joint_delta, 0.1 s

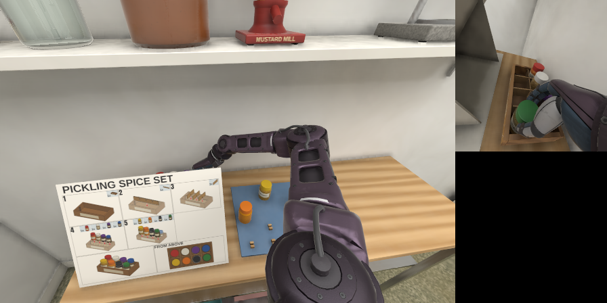R joints 78 75 -102 83 125 -37 -26, 484 -349 83, -12 30 -95, 95 32 -2, 42, tips 13 12 105, 20 66 105, 5 67 105, -9 36 47, -18 36 42. Torso joints 650. Base. Head -50 38. Camera 106 -69 604, 51 -60 -62, -76 -64 0

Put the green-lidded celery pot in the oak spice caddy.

R519508503512482484524511t500495500i500505500m500505500r500499503l501497504 B500500500
